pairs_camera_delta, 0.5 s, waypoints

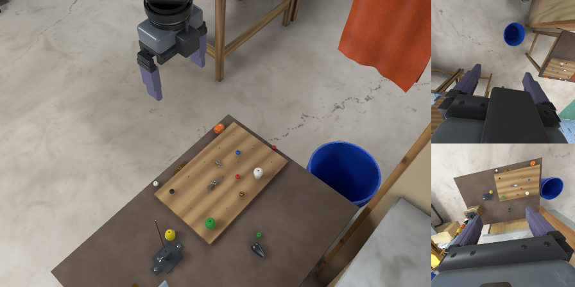R -68 -120 685, 0 55 84, 68 -61 40, 94. L 630 -536 890, 0 55 84, -68 61 -40, 94. Base. Camera 1040, 0 -55 -84

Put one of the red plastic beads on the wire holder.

R: position x=-21 y=+39 z=+21 rotation rx=+1.9 ry=-23.4 rz=-21.5 | L: position x=+0 y=+0 z=-1 | base forward=+0 left=+0 turn_left=+0.0
